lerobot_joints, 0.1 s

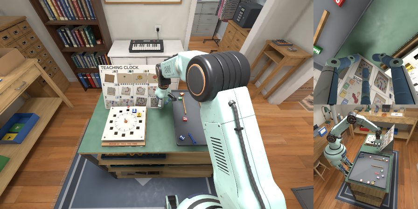R joints -17 41 80 -2 52 -83, 560 175 102, 1 1 -100, -18 98 1, 38, tips 0 -26 146, 24 13 147, -24 13 147. Torso joints 304. Base. Head 0 50. Camera 47 210 702, 64 0 -77, 0 -100 0
{"j1.pos": -17.0, "j2.pos": 41.2, "j3.pos": 80.4, "j4.pos": -1.7, "j5.pos": 51.9, "j6.pos": -82.6, "grip.pos": 26, "thumb_x.pos": 0.0, "thumb_y.pos": -26.3, "thumb_z.pos": 146.1, "index_x.pos": 23.6, "index_y.pos": 13.2, "index_z.pos": 146.8, "middle_x.pos": -23.6, "middle_y.pos": 13.2, "middle_z.pos": 146.9, "t1.pos": 304.1, "forward.pos": 0.0, "left.pos": 0.0, "turn_left.pos": 0.0, "pan.pos": 0.0, "tilt.pos": 50.0}

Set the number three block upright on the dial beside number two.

{"j1.pos": -13.6, "j2.pos": 43.2, "j3.pos": 76.2, "j4.pos": -1.6, "j5.pos": 54.0, "j6.pos": -69.1, "grip.pos": 27, "thumb_x.pos": 0.0, "thumb_y.pos": -26.4, "thumb_z.pos": 146.1, "index_x.pos": 23.7, "index_y.pos": 13.2, "index_z.pos": 146.7, "middle_x.pos": -23.7, "middle_y.pos": 13.2, "middle_z.pos": 146.8, "t1.pos": 304.0, "forward.pos": 0.0, "left.pos": 0.0, "turn_left.pos": 0.0, "pan.pos": 0.1, "tilt.pos": 50.0}
